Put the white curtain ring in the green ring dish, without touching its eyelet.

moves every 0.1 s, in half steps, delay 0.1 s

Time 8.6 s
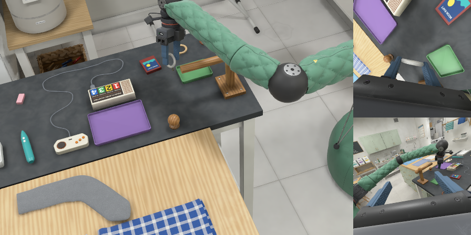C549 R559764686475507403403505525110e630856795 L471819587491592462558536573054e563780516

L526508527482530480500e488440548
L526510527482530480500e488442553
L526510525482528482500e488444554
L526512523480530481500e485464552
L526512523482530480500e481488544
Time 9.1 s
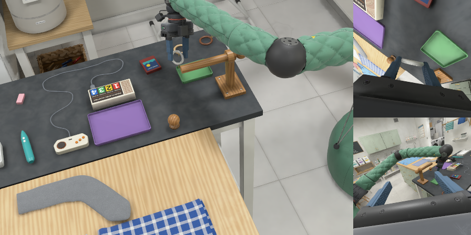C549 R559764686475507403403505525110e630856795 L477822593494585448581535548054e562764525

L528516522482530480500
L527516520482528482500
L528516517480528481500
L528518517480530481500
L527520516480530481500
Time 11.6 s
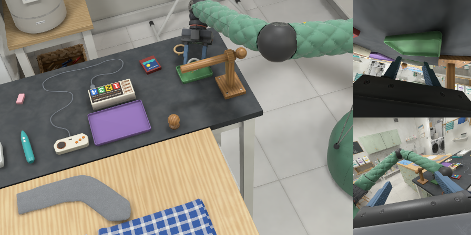C549 R559764686475507403403505525110e630856795 L489838600482562424597500478054e558761537

L503514501e488510521
L503520501
L503522501
L503524501
L503518501
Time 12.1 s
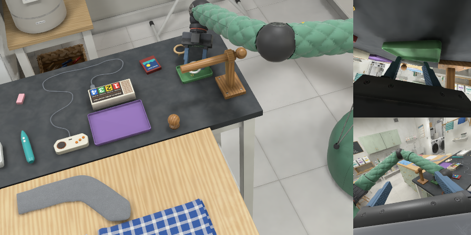C549 R559764686475507403403505525110e630856795 L489842600482561423598500478054e557762538

L503510501499500498500
L503502501
hold
hold
hold
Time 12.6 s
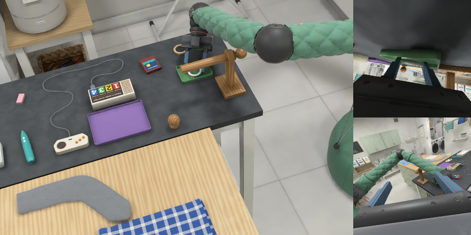C549 R559764686475507403403505525110e630856795 L489845600483561423598500478054e556764538

L502496499500500500510
L502496499500500500509
hold
hold
L503492501
L504482503
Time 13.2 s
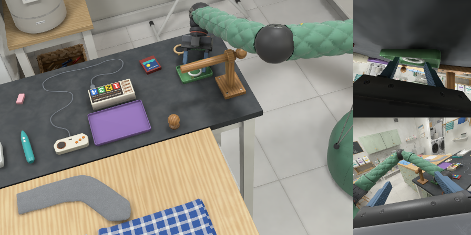C549 R559764686475507403403505525110e630856795 L489845600483561423598499478063e556764538

L504468505504500500500
L504454509511500499500
L505440515521500497519
L508430525529500495500
L509424533534500492538
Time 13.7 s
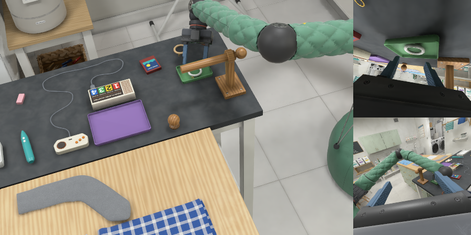C549 R559764686475507403403505525110e630856795 L490837602483567428597500478063e558761535

L513424540536500492500e510488489
L511430541536500492519e507490492
L511442537530500492500
L509458529522500494500
L507470519514500498500
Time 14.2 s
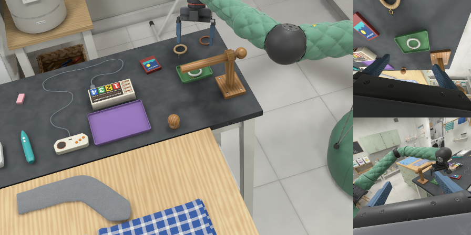C549 R559764686475507403403505525110e630856795 L492819611489586451597500477110e563757529

L503482512508500498500
hold
L504496503
hold
hold
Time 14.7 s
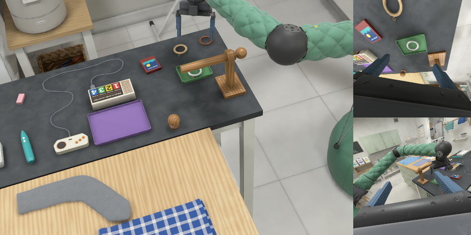C549 R559764686475507403403505525110e630856795 L492816614490590457597500477110e563757528

hold
hold
hold
hold
hold
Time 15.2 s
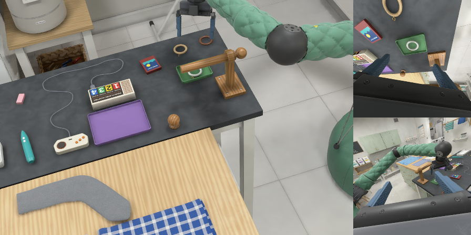C549 R559764686475507403403505525110e630856795 L493816614490590457597500477110e563757528

hold
hold
hold
hold
hold
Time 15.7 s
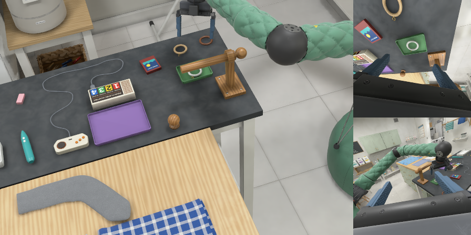C549 R559764686475507403403505525110e630856795 L493816614490590457597500477110e563757528

done
